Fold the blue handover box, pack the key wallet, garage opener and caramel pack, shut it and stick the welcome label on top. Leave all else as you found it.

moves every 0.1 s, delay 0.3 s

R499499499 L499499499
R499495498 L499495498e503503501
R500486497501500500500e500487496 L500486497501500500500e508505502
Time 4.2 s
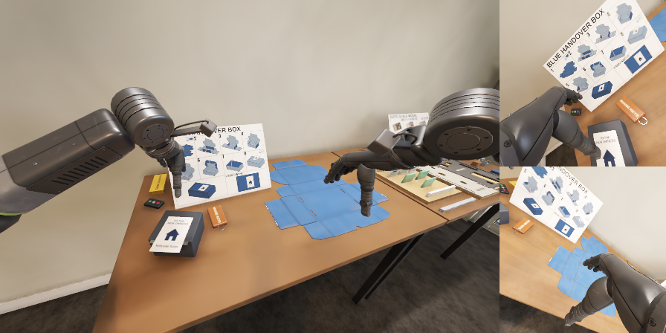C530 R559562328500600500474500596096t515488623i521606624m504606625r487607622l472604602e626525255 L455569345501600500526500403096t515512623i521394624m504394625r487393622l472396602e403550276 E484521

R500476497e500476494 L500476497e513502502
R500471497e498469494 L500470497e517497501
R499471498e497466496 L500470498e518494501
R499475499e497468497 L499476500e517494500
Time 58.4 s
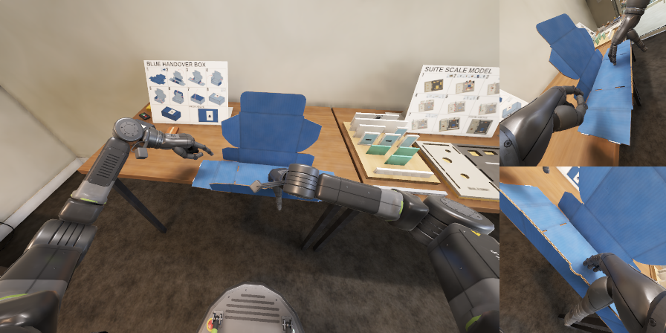C548 R521628333500600497487503599096t515488623i521606624m504605624r487607622l472604602e600587286 L448615362527596500415524453000t533422595i529390621m506460564r490463559l478463555e397598282 E504543

R502510498 L503516528491500500500
Rm500501503 L504516527492500501500
L510519522494500501500
L518521515496499501500
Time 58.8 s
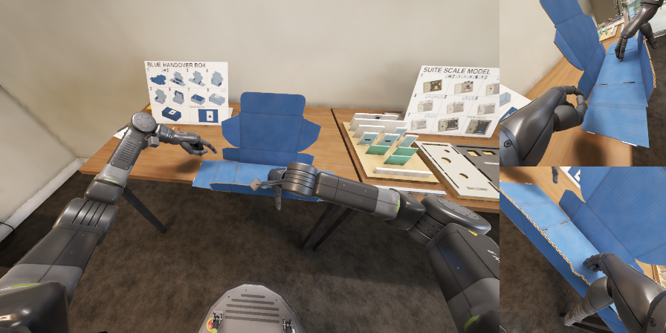C548 R521628334500600497487503599096t515488623i521606624m504606624r487607622l472604602e600587287 L449621373527595488415518451000t533422595i529390621m506460564r490463559l478463555e407593295 E504543

Rm501503502 L522517501
L521510487501500500500
Rm501504502 L513503475502500499500
L505499469503499498500
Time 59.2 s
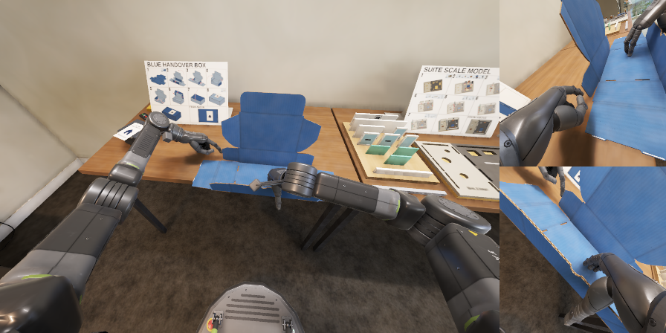C548 R521628334500600498487502599096t515488623i521606624m504605625r487607622l472604602e600587287 L455629379527595482415514450000t533422595i529390621m506460564r490463559l478463555e416590302 E504543

L504498467504499496500
Rm500505501 L508500469505499495500i501500500
L515501471506497494500
L520502474508496495500
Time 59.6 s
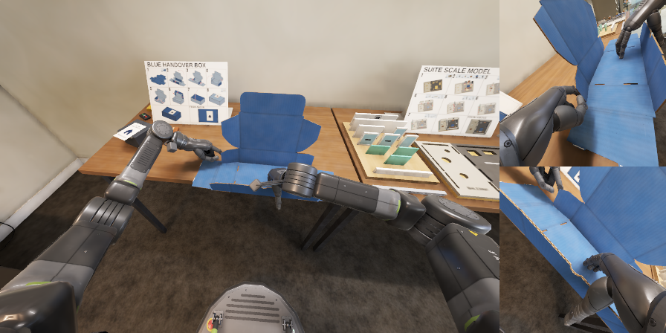C548 R521628334500600498487502599096t515488623i521606624m504605626r487607622l472604602e600587287 L459629368529595486416518449000t533422595i528390621m506460564r490463559l478463555e409600291 E504543

L524502478510494497500
Rm501505501 L528502482511492499500i502500500
Rm501505500 L531501487511490500500
Rm501506500 L533501492510488502500
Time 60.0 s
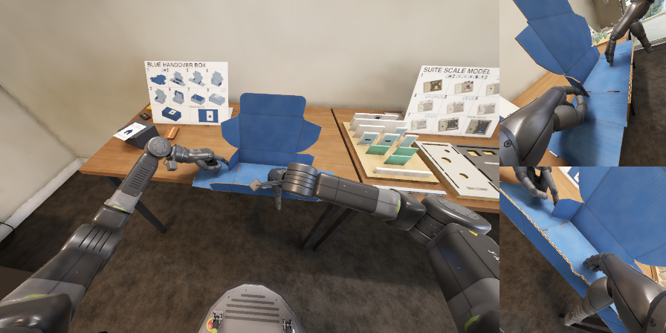C548 R521628334500600498487502599096t515488623i521606624m504605626r487607622l472604602e600587287 L466630358535594499420529447000t533422595i528390621m506460564r490463559l478463555e404610278 E504543

L534500499509488505500
L534499506508489508500
L531499514506490510500
L526499518504491509500
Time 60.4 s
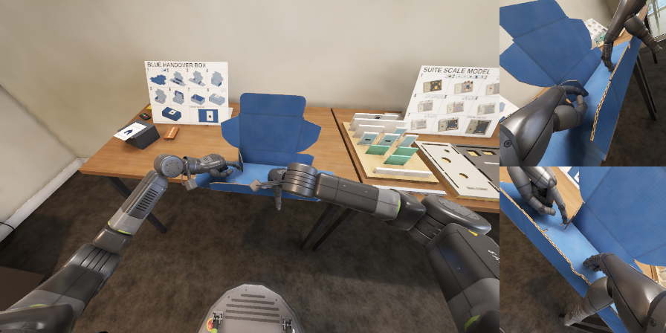C548 R521628334500600498487502599096t515488623i521606624m504606625r487607622l472604602e600587287 L480630355529594519428534439000t533422595i530391622m506460564r490463559l478463555e406616271 E504543

L513497511i500499500
L502491502501499501500
L496472498
L493456499500503499500i499499499
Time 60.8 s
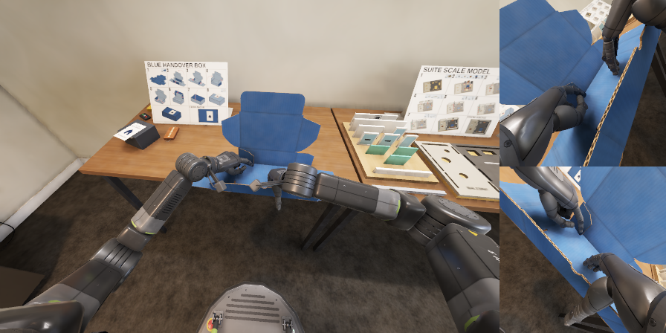C548 R521628334500600498487502599096t515488623i521606624m504606625r487607622l472604602e600587287 L487629359518595526431531434000t533422595i530391622m506460564r490463559l478463555e415618276 E504543

L475459497500511497500i499498499
L455473494499520495500i499499499
L439483492500526493500
L439488493500527491500i500501500e465482489
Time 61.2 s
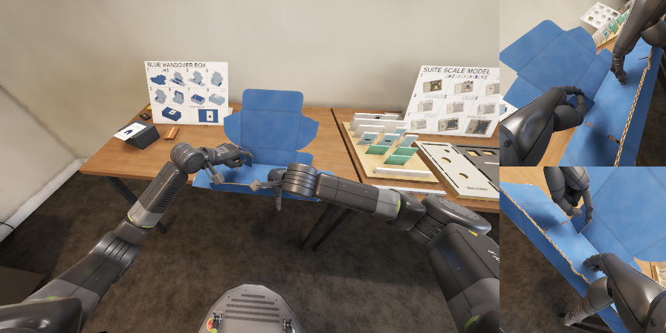C548 R521628334500600498487502599096t515488623i521606624m504606625r487607622l472604602e600587287 L484616358521594525428532439000t533422595i529390621m506460564r490463559l478463555e411613280 E504543

L459493496500518493500
Rm501505500 L483497499
hold
hold
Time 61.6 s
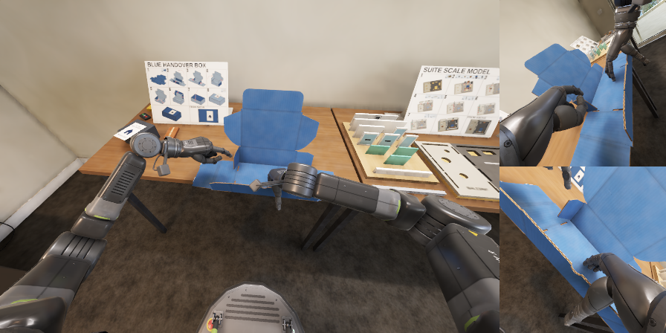C548 R522628334501600498487502599096t515488623i521606624m504606625r487607622l472604602e600587287 L463610354537591517416541464000t533422595i529390621m506460564r490463559l478463555e397606276 E504543

hold
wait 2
L500501503
L500502503
L500502503500501500500
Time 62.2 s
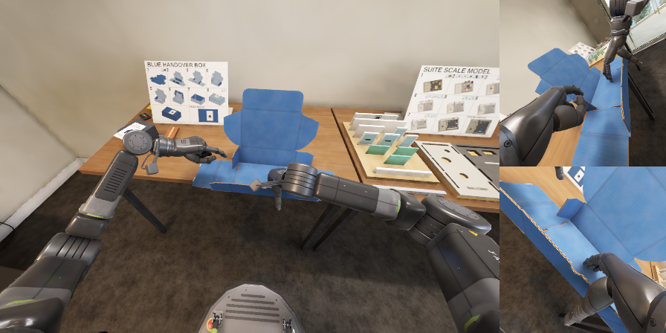C548 R521628334500600498487502599096t515488623i521606624m504606625r487607622l472604602e600587287 L462610354537591516416541464000t533422595i529390621m506460564r490463559l478463555e396606276 E504543

hold
hold
L501500501
Rt500503501i500491502m500498501r500497500l500498501 L497500498502501500500
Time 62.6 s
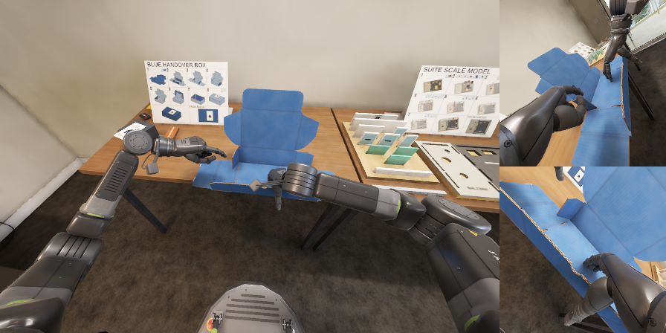C548 R521628334500600498487502599096t515488623i521606624m504606625r487607622l472604602e600587287 L462611355538591516416541465000t533422595i529390621m506460564r490463559l478463555e397606276 E504543

R501511501t500508502i500490502m500491501r500491500l500494503 L480500487509507499500
R501511502t500510501i500491501m500489500r500489500l500492504 L466502473517512500500
R501510501t500503500i500496500m500493501r500495500 L474508456519512503500
R501510499t500497499m500493501r500497500 L492515448517508506500
R502510499t500513502i500493501m500494502r500496500l500497501 L503526456512505506500
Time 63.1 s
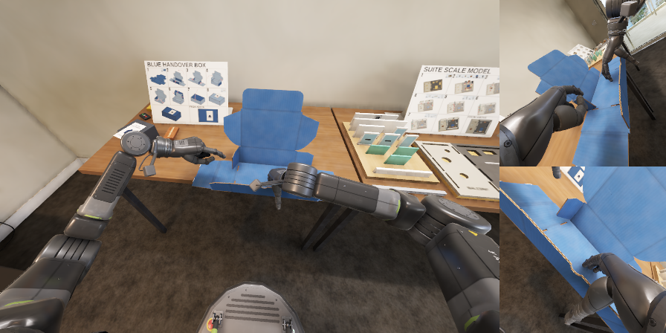C548 R521628335500600498487502599092t515493625i521598626m504603624r488601622l472600604e600587287 L457611352539590521414544473000t533422595i529390621m506460564r490463559l478463555e392606269 E504543

R502511500t500529502i500486502m500490502e498498502 L505535475507503504500
R501511501t501534501i499483502m500489502 L503543493503502502500
R501511501t501521499i499486501m500491501 L502543506
Rt501508498i500487500m501491500r500496500l501497502 L500531518497500499500
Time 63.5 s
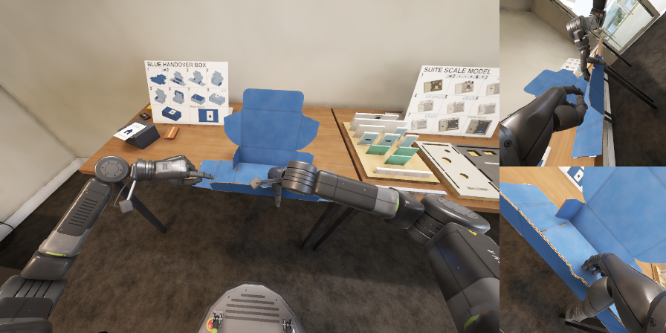C548 R521628336500600498487502599075t515506626i521594626m504599624r488594622l472594607e600587288 L453620334536586537409541492000t533422595i529390621m506460564r490463559l478463555e387610250 E504543

Rt501513495i500478497m501480499r500491500l501492502 L501514526494500497500
Rt500508496i500481498m500484499r500486500l500487502 L505503531491501497500
Rt500504498i500483499m500490500r500485500l500486501 L511500531490502497500i500501501
Rt500501499i500487499m500499500 L516499529487502498500
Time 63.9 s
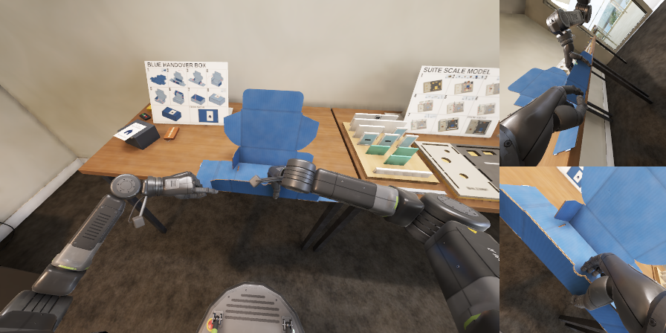C548 R521628337500600498487502599056t516519626i521590626m504591625r488591622l472593608e600586288 L453632338537586535409542492000t533422595i529390621m506460564r490463559l478463555e392614253 E504543

Rt500499500i500488500m500502501 L522499525485503498500
Rt500498500i500489500 L527497520483504501500i498499500
Rr500499500l500498500 L530496515483505503500
Rt499499500 L531495508484505506500
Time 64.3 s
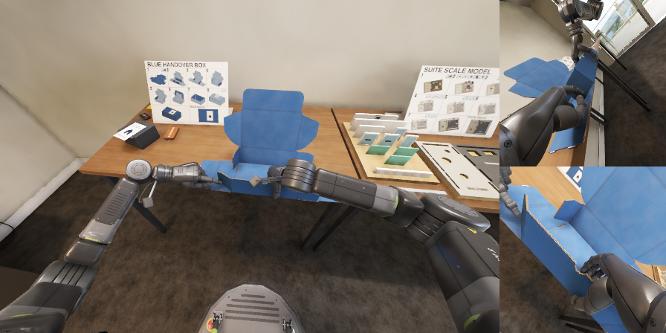C548 R521628337499600498487502599049t516518624i521587625m504578624r488575622l472577609e600586288 L458633349541589520411544488000t533422595i530391622m506460564r490463559l478463555e399612269 E504543

L532495502485506509500
Rt499499500i500490501 L531494495486507512500i500498499
L530494489487508513500
Rt500499500 L527493484488511515500
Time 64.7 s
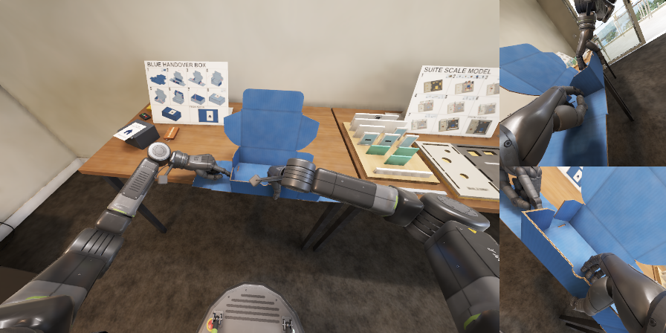C548 R521628337499600497487503599052t515515624i521587625m504578625r488574622l472575609e599586288 L471632352536593493407535486000t533422595i528391622m506460564r490463559l478463555e409608284 E504543

L522493483489513516500i501498499
Rt500499500 L514494487492511514500
Ri500491500 L507492493495506508500
L501480499499501501500
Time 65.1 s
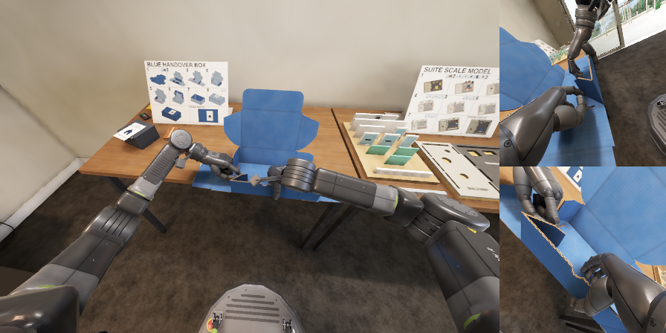C548 R521628337499600497487503599053t515514624i521586625m504578625r488574622l472575609e599586288 L480630346514595474401514496000t533422595i528390621m506460564r490463559l478463555e417602294 E504543

L496467503502496495500
L487460505505493492500i501500500
L478462505506491489500
L467473507509488485500i501501500
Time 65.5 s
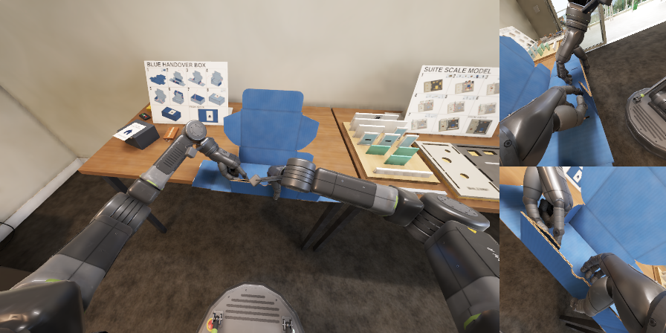C548 R521628337499600497487503599053t515514624i521586625m504578625r488574622l472575609e599586287 L481623345509595470400509498000t533422595i528389621m506460564r490463559l478463555e418598297 E504543

L459484509510485481500
L455490510511483480500
L459491510511484482500i499500500
L474494506507490488500
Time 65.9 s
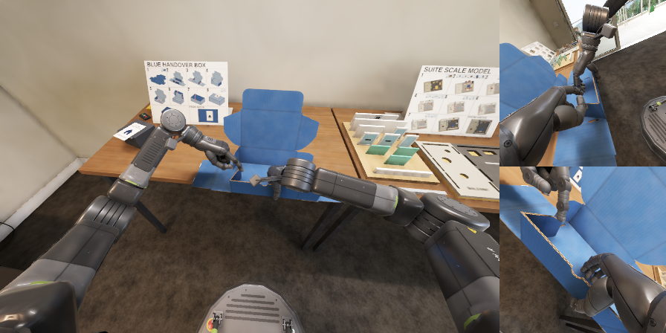C548 R521628337499600497487503599054t515514624i521586625m504578625r488574622l472575609e599586287 L472612348528594482404526487000t533422595i529390621m506460564r490463559l478463555e406600289 E504543

L490498502503496495500
hold
hold
hold
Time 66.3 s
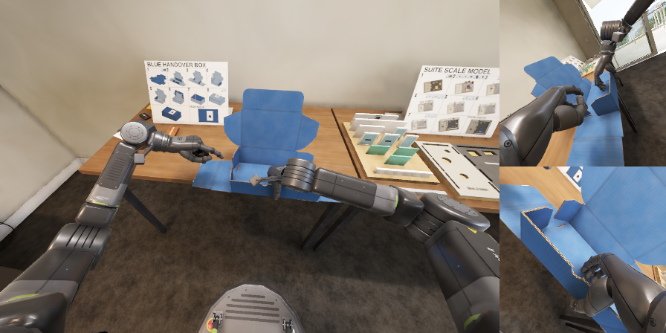C548 R521628337500600497487503599054t515514624i521586625m504579625r488574622l472575609e600586288 L460608352549587500415547476000t533422595i529390621m506460564r490463559l478463555e400605280 E504543

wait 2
L502498499
hold
L502499499
hold
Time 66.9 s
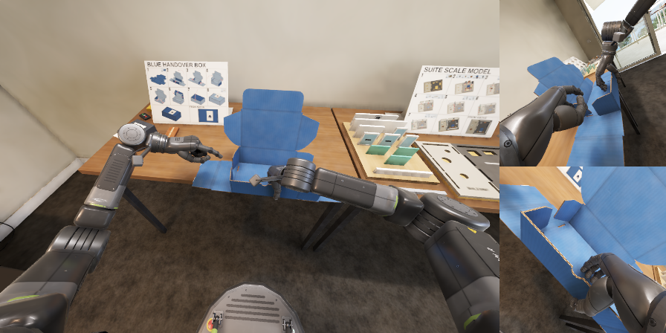C548 R521628337499600497487503599054t515514624i521586625m504579625r488574622l472575609e599586288 L460609352549587500415547475000t533422595i528390621m506460564r490463559l478463555e400605280 E504543

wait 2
L493490520500499497500
L485481540500499494500
L480475552501499492500
L482477551501499493500
